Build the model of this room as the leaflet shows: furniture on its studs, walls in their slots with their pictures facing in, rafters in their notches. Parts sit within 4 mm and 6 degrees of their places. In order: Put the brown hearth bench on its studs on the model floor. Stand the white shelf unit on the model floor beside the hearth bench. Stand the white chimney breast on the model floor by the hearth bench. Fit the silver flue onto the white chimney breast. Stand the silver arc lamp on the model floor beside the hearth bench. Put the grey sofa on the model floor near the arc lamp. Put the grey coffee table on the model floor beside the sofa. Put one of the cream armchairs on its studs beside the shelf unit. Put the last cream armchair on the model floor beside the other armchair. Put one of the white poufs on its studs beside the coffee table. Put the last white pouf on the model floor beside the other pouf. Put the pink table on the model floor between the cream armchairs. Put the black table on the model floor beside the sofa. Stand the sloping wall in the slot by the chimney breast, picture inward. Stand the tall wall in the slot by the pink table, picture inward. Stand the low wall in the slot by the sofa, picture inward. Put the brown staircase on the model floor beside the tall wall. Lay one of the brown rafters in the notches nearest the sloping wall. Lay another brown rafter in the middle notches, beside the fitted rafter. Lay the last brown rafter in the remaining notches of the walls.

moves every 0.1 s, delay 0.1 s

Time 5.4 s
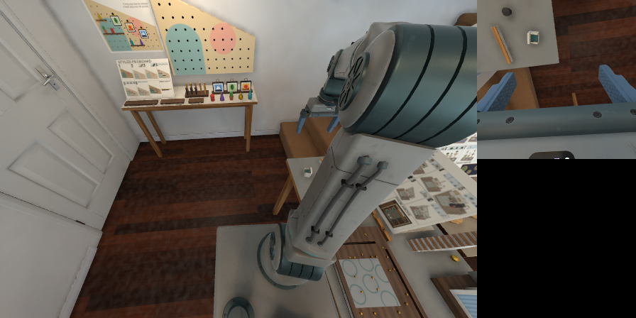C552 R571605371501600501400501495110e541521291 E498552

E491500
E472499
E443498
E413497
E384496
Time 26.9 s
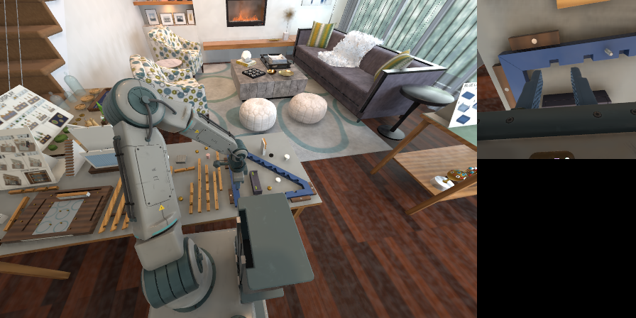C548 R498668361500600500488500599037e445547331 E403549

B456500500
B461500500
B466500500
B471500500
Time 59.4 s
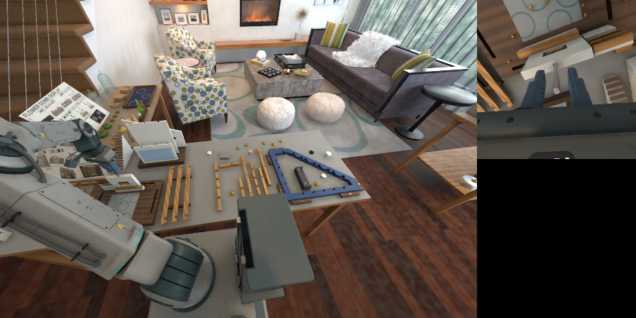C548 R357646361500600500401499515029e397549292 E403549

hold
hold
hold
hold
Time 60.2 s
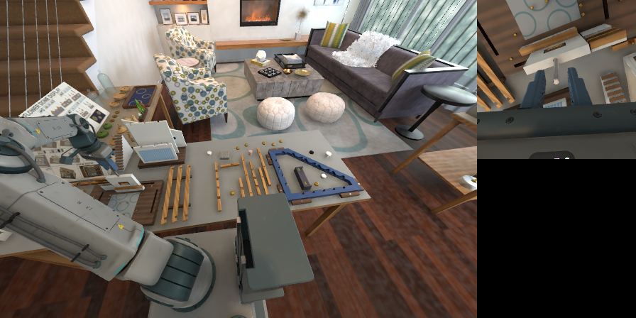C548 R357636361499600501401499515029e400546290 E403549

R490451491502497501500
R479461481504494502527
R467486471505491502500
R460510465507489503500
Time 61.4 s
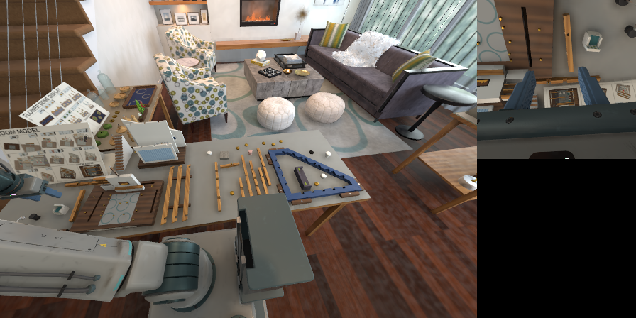C548 R313641321484595525405492471056e391551263 E403549

R457523462509489501500e479529470
R457524462509489501500
R458524463510489501500
R461522466509490500500
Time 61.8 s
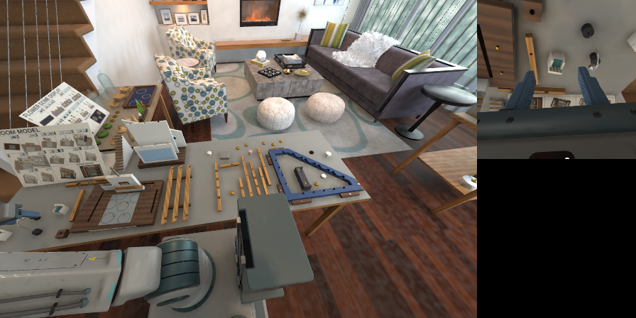C548 R295652304478591535411496455056e382564251 E403549

R469518472507492500500
R478512481505494500500
R489505490503497501500
hold
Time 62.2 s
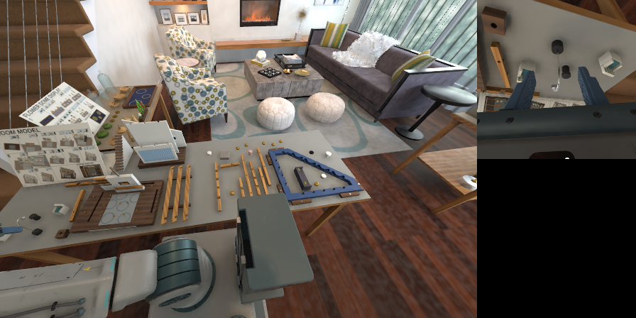C548 R285657295475588540415500447056e378574245 E403549

R500500500
hold
R499501503500500500495
R494504513500498500500
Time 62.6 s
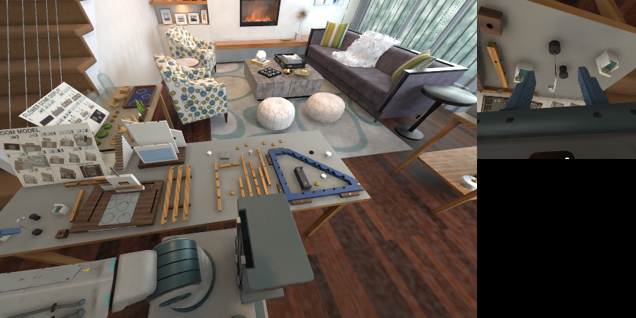C548 R285657295474588540415500447051e378574245 E403549

R488510524500497500500
R485524528500497500500
R487538524499497500500
R493546514
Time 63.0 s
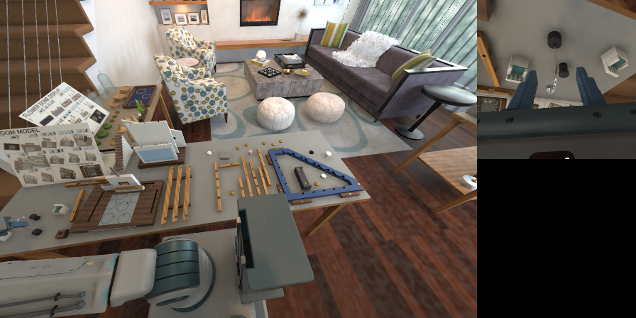C548 R279667305473588539418500443051e372583255 E403549

R498545506
R500536500
R500524500
R500511500
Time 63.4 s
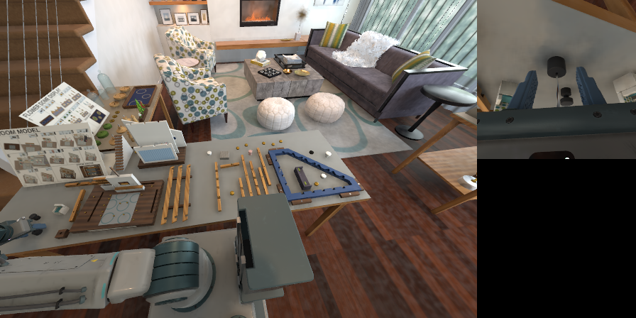C548 R279683307473588538418500443051e369593257 E403549

hold
hold
R500500500500500500460
R500500500500500500460
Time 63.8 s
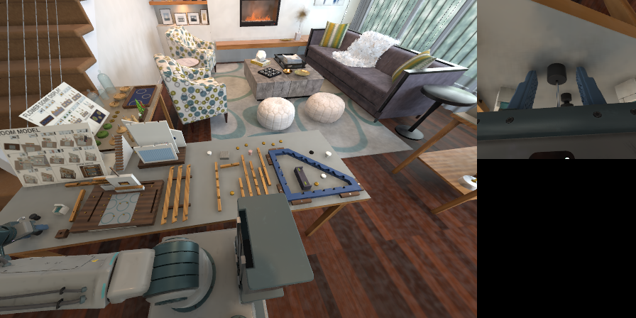C548 R279684307473588538418499443049e369593257 E403549

R500500500500500500460
R500499500500500500476
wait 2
R500490500
R503479502500499500500
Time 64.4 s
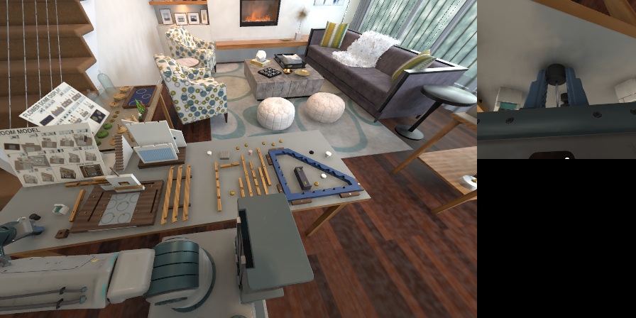C548 R279683307473588538418499443024e369592256 E403549

R512465506499495499500
R524458512498491497500
R537459519498486496500
R547467523497482495500
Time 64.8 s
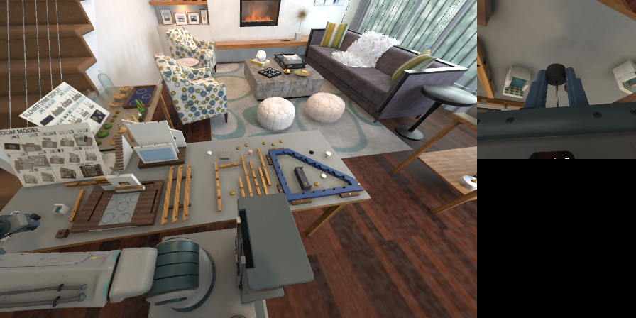C548 R285668310471589534424500435024e376572260 E403549

R553475526497480495500
R555480527497478495500
R556483527497477496500
R556484527497477497500
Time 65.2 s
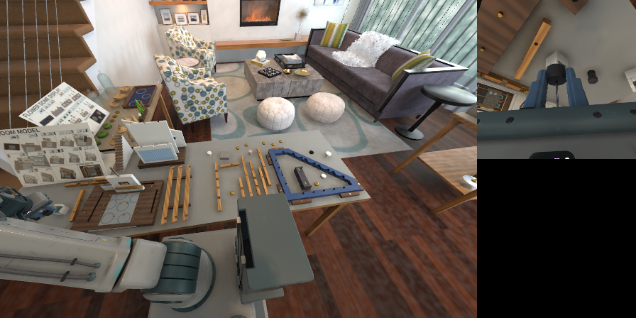C548 R307658322468592522447502415024e392550279 E403549

R556484528497477498500
R556484528497477499500
R556483528498477500500
R557483528498477500500
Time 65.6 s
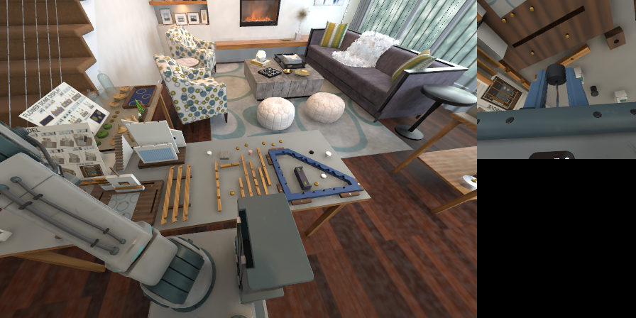C548 R331651334465593508479501402024e414538298 E403549

R557484528498477501500
R556484528498477502500
R556484528498477503500
R556487528498477504500e540497518
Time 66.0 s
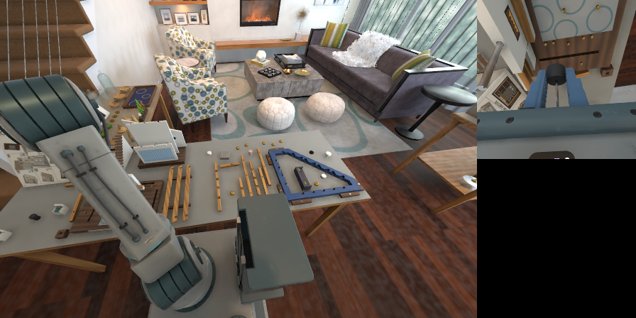C548 R355643346463593495512499401024e435533309 E403549

R556499528498478505500
R552514527498479505500
R543534522499483505500
R531549516500488504500
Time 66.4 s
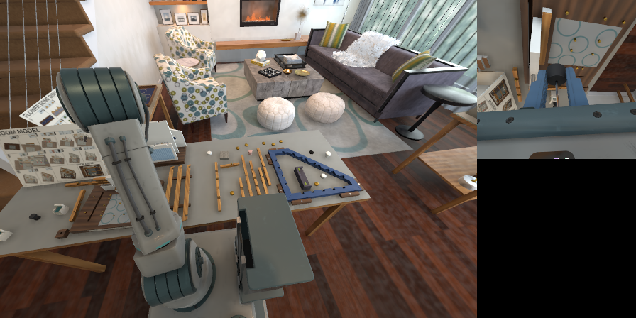C548 R378645358460590481543499410024e448538321 E403549

R519556509500493502500
R510554505500496501500
R504543502
R501528500
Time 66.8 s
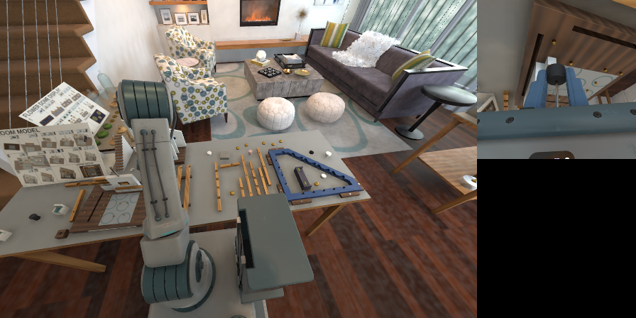C548 R386668362460588476551500414024e450550336 E403549

R500513500
R500504500
hold
hold
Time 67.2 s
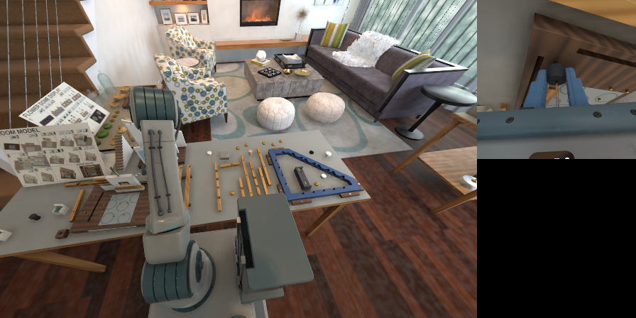C548 R386674362460588477551501414024e449552338 E403549

R500501500
R500503500
R500504500
R500504500
R500504500
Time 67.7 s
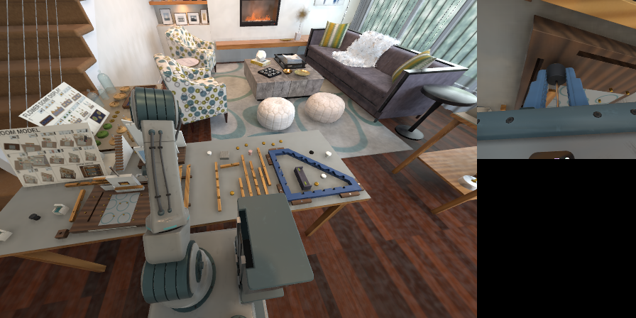C548 R386675362460588476551500414024e449553339 E403549

R500504500
R500506500
R500500500
hold
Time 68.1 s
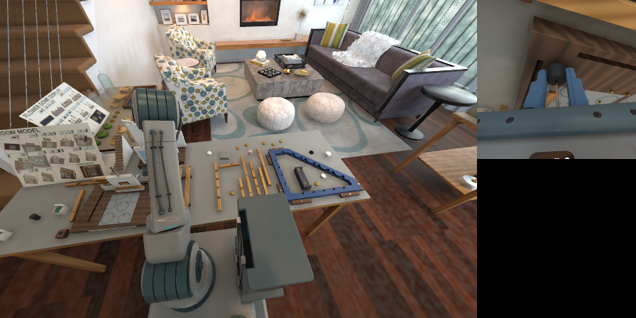C548 R386675362459588476551501414024e449554339 E403549

hold
hold
hold
hold
hold
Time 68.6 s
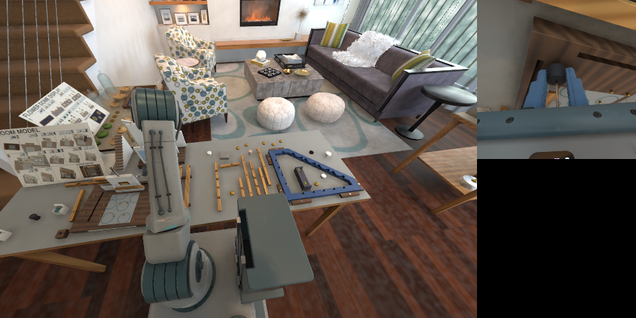C548 R386675362460588477551501414024e449553339 E403549

hold
R500501500
R501501500
R502501501
hold
R500501502
R499502502
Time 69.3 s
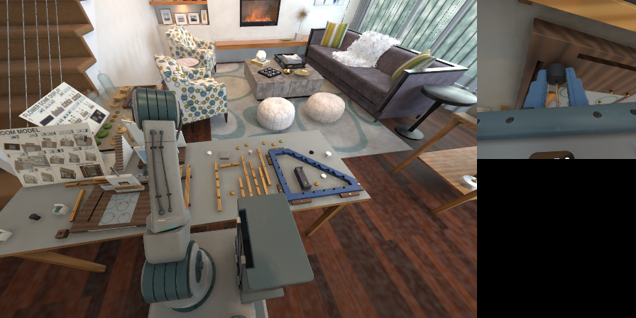C548 R386675362460588476551500414024e450554339 E403549

R498502501
R497502500
R497502498
R498502497
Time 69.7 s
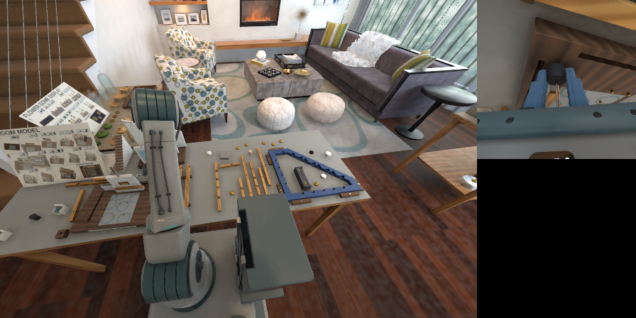C548 R385675362460588477551501414024e449554339 E403549

R500502497
R502501498
R503500499
R503500500
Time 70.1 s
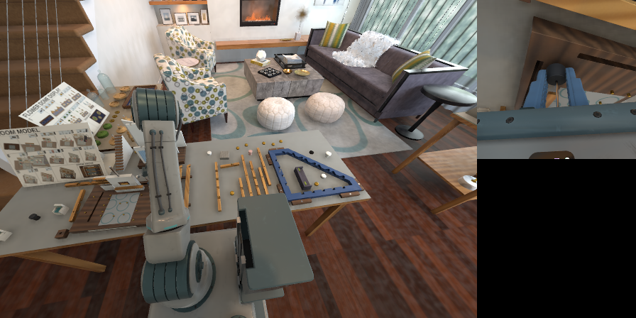C548 R386676362459588477551501414024e450554339 E403549

R504500501
R503502501
R501503501
R501504501
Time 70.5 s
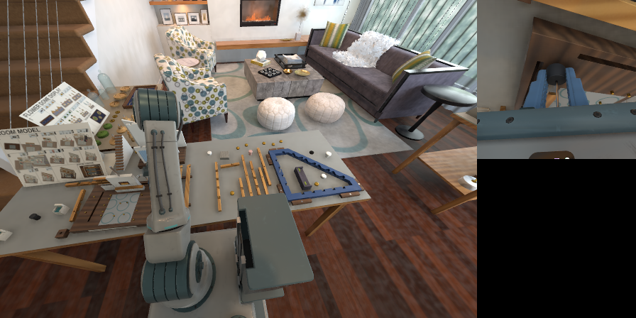C548 R386677362459588476551501414024e450554340 E403549

R501504501
R501503501
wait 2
R500500500500500500500
hold
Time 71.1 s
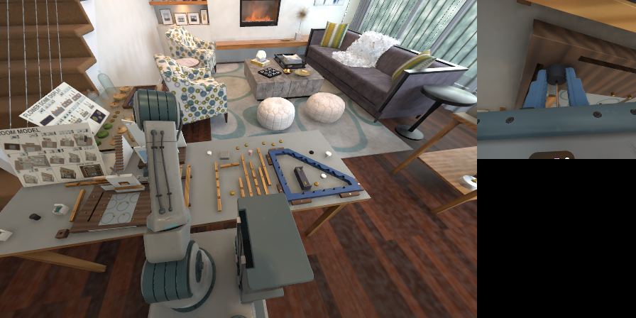C548 R385677362459588476551501414024e449555340 E403549

hold
hold
R500500501500500500511
hold
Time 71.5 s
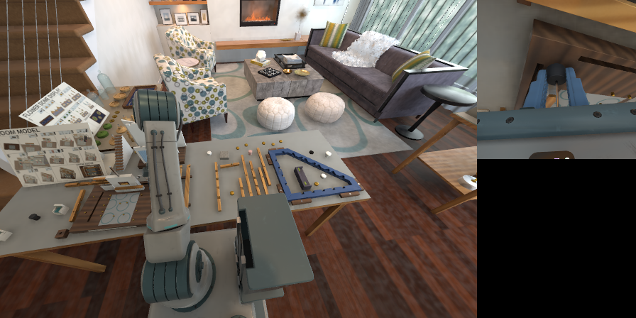C548 R385677362459588476551501414034e449555340 E403549

R500500500
hold
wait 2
R501489500
R501476500
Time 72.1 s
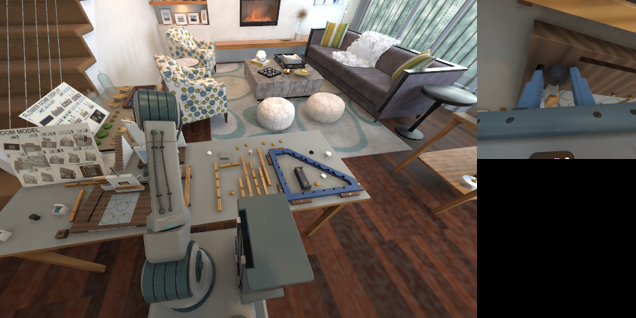C548 R386676362459588476551500414035e450554339 E403549

R501459500
R500447499
R502440500
R508441500499502499500
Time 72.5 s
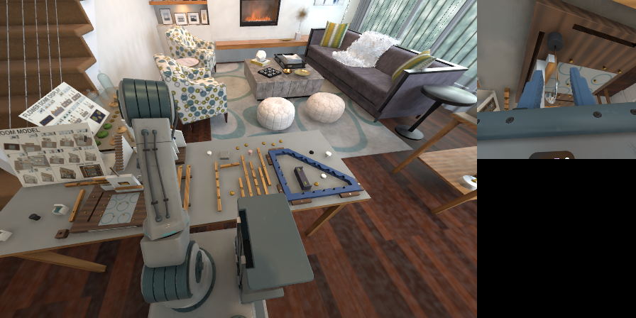C548 R386654362459588477551501414035e452542327 E403549

R528457502498507496500
R549477504496512494535
R561495506495516493500
R564505506495517492500
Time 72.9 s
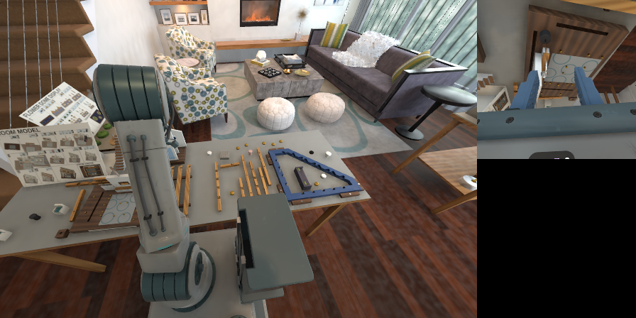C548 R404642364462590479537494407070e458533316 E403549

R564510505495517492500
R564510505496516492500
R564510506496517492500
R564510505496517492500
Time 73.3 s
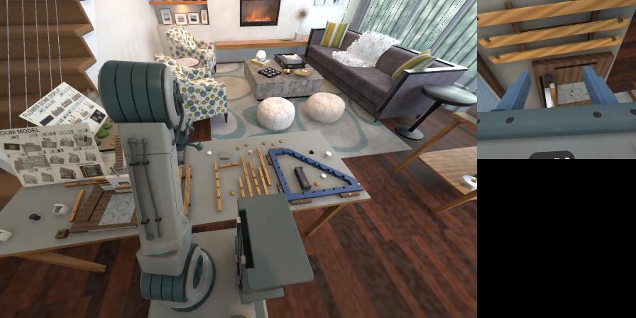C548 R431647366468593482511485402070e464532314 E403549

R564510505496517492500
R564509506497517492500
R564509506498517493500
R564509506498518493500
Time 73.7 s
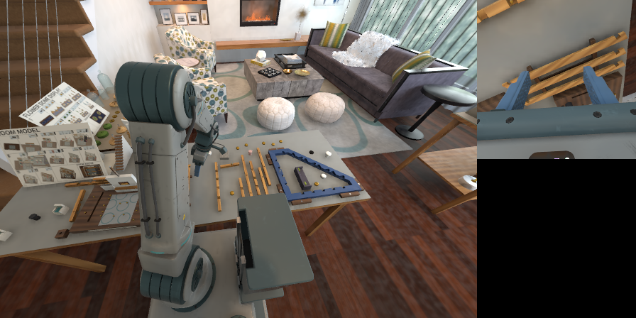C548 R459651369474595485484481403070e470533315 E403549

R564510505498518493500
R564510505498517493500
R564509506498517493500
R564509506498518493500
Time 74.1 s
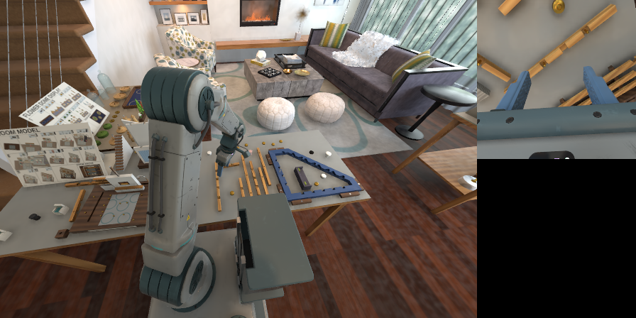C548 R487655372480597488458481412070e476536319 E403549

R564509505499518494500
R564509505500518494500e524514511
R564509505500518494500
R564510506500518494500
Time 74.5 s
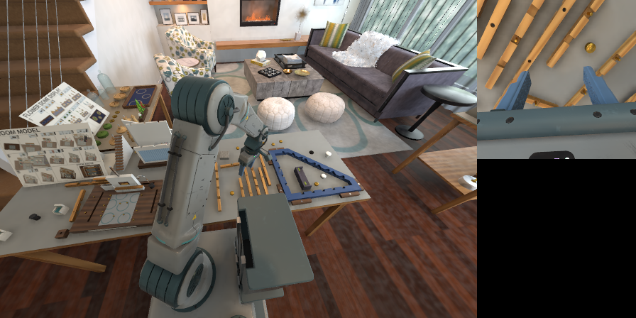C548 R514659374485599492434484427070e486542324 E403549

R564510506500518494500
R564509505500519494500
R564509505501519495500
R564509506501518495500
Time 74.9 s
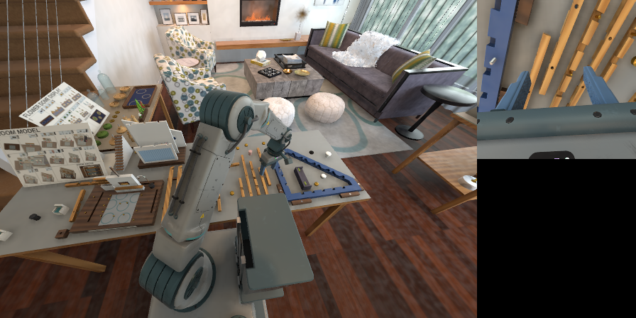C548 R542663377491599495415490448070e497552329 E403549

R564509506501518495500
R563509506501518495500
R563509505502518495500
R560508505502517495500
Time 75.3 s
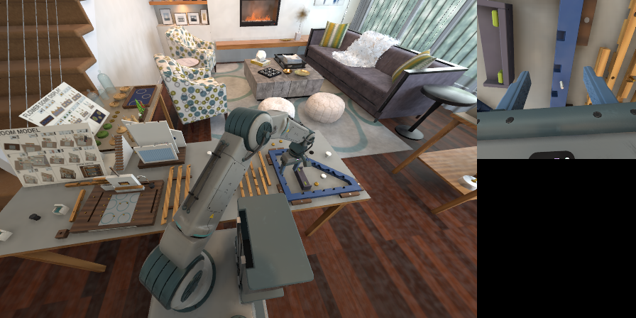C548 R569667379497600498404496472070e509566333 E403549

R548507504502514496500
R533505504502510497500
R517502502
hold
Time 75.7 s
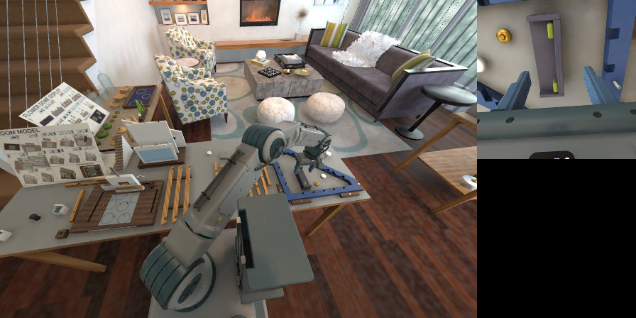C548 R584669381500600500401501487070e517576334 E403549

hold
hold
hold
R503510498500501500500
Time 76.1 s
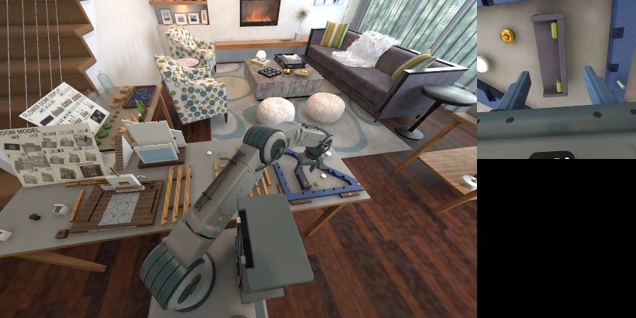C548 R584669381501600501401501487070e517576334 E403549

R506521496
R505528496
R502528498
R500524499
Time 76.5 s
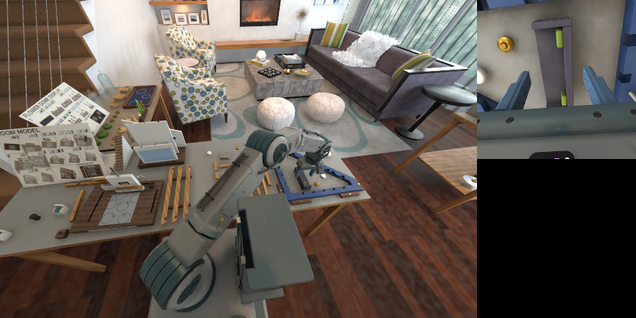C548 R586679380501600501401501488070e520582335 E403549

R500517500
R500508500
hold
hold
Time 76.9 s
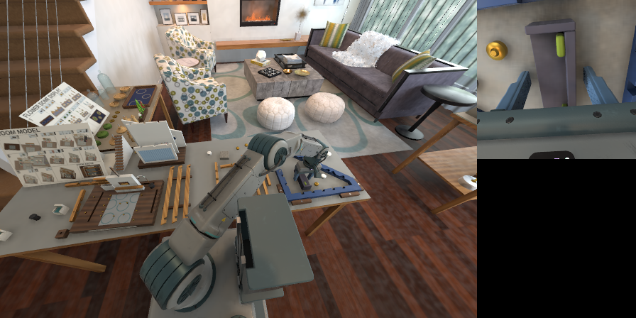C548 R586684380501600501401501488070e521585335 E403549

R500500500500500500460
R500500500500500500460
R500500500500500500460
R500500500500500500490
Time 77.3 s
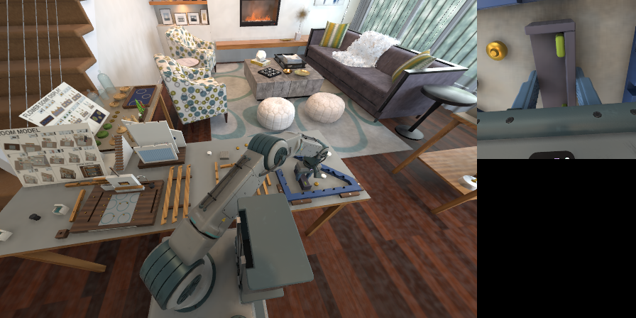C548 R586684380501600501401501488043e521585335 E403549

R500500500500500500490
R500500500500500500490
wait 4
R500491500
R498480500500499500500
R488467498500495500500
R475460495500490500500
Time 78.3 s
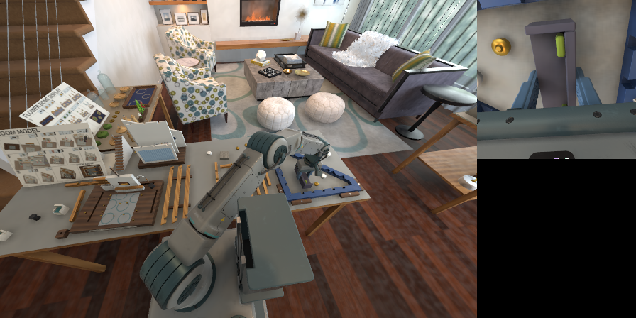C548 R584676379501600501401501485043e518579334 E403549

R460462493500483500500
R448470491499477500500
R442480490499475500500
R439485489499474500500
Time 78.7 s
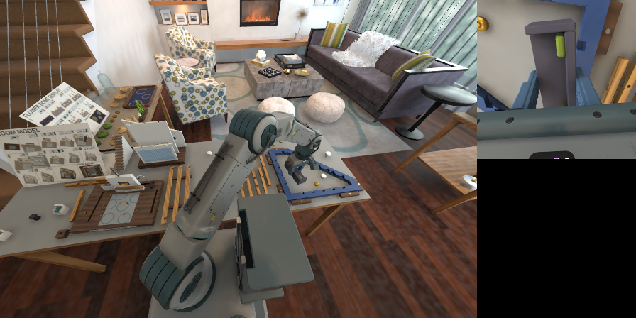C548 R565663376501600501410502456043e505557329 E403549

R438489488500473501500
R438490488500473501500
R438490489499473501500
R438490489499473500500
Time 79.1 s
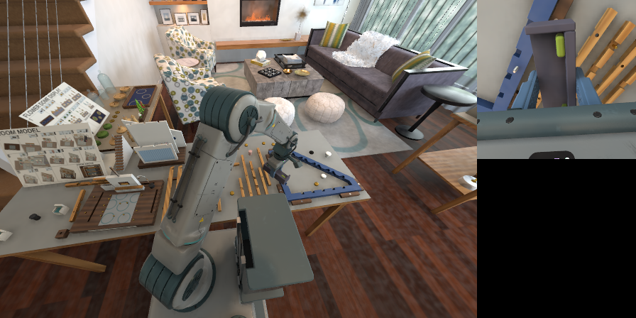C548 R538659371501600501434501425043e492543321 E403549

R438491489500473500500
R438491489500473500500
R439490489499473500500
R439490489499474500500
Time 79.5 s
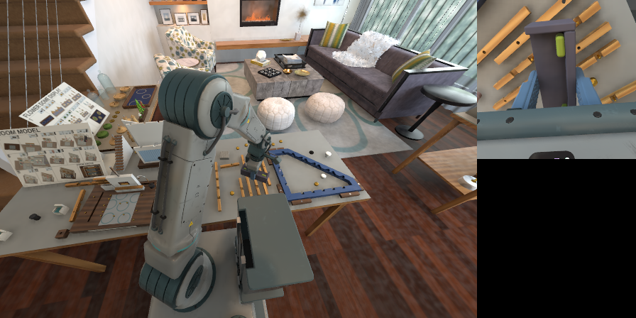C548 R512655366501600501469501405043e480533312 E403549

R439490488500474501500
R439490488500474501500
R439491489499473501500
R438491489499473500500
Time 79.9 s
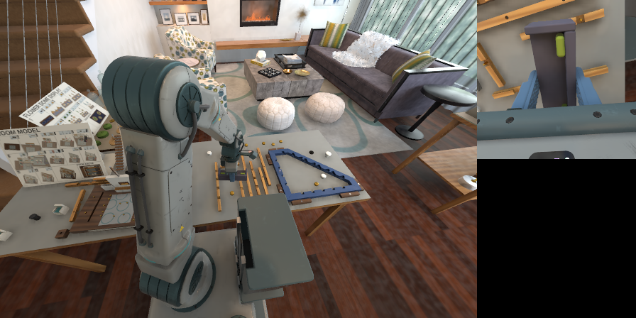C548 R486651361501600501508501400043e470527302 E403549

R438490489500473500500
R439490488500474501500
R439491489500474501500
R439491490500474500500
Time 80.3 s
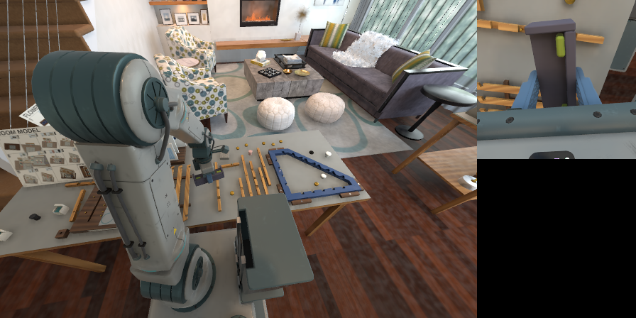C548 R459647355500600501546501411043e462523294 E403549

R439490489499473500500
R439490489499473501500
R439491489500473501500
R438491489500474501500
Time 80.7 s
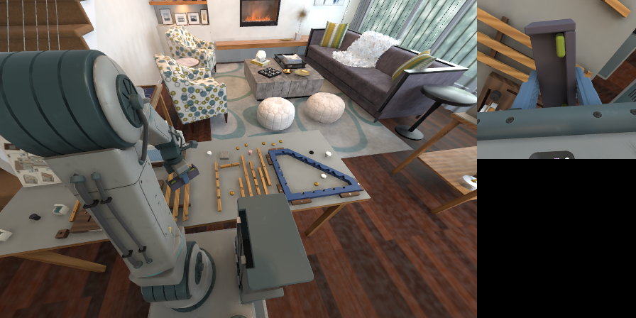C548 R433643350500600501577501437043e457523291 E403549

R438490489500474500500
R439491490500473500500
R439494489500473501500e488505513
R439498489499474501500
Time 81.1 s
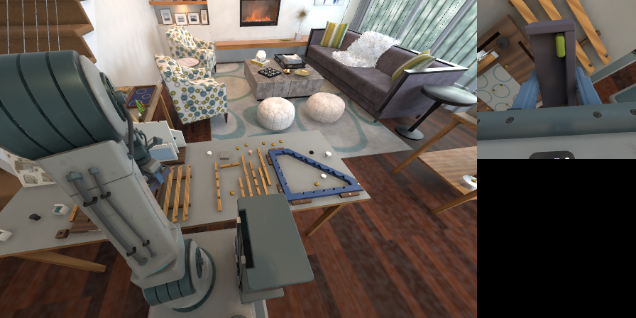C548 R406639345500600501596500472043e451524294 E403549

R442511490499475501500
R447526491500477500500
R460542493500483500500
R472552495500488501500
